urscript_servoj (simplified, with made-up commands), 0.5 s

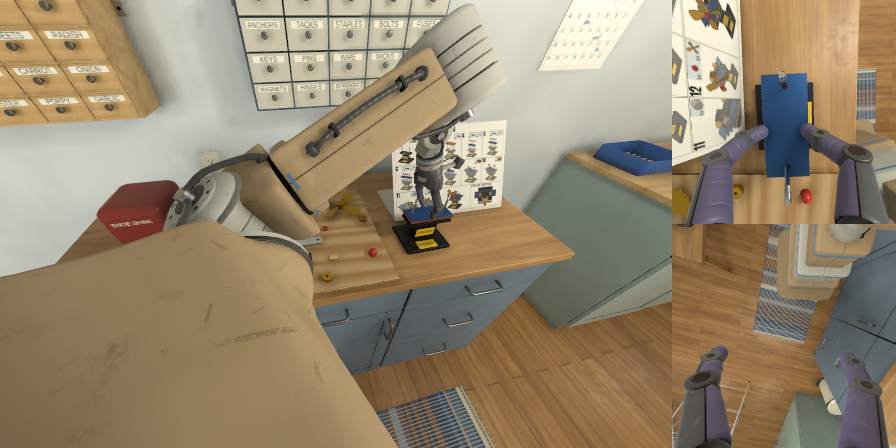R joints 134 27 -94 120 -83 41 95, 295 -182 255, 0 0 -100, 0 100 0, 126, tips 0 -74 146, 0 74 147. L joints 118 -1 126 78 60 18 -90, 507 426 120, 25 -6 -97, -22 -98 0, 38, tips 0 28 146, 0 -26 146. Torso joints 539. Base. Head 65 42. Camera 55 76 520, 31 67 -67, 91 -42 0
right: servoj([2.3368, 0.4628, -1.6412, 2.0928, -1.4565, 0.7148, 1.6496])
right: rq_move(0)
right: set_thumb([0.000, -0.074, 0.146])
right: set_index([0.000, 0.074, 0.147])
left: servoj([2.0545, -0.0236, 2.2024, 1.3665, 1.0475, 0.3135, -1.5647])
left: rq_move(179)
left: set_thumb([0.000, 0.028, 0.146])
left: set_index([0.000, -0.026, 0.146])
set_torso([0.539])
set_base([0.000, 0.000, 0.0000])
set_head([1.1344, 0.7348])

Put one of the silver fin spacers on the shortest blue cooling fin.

right: servoj([2.3371, 0.4630, -1.6406, 2.0938, -1.4564, 0.7151, 1.6506])
left: servoj([2.1278, -0.0281, 2.1958, 1.3724, 1.0569, 0.4065, -1.4168])
left: rq_move(148)
left: set_thumb([0.000, 0.035, 0.146])
left: set_index([0.000, -0.034, 0.146])
set_base([0.000, 0.000, -0.0003])
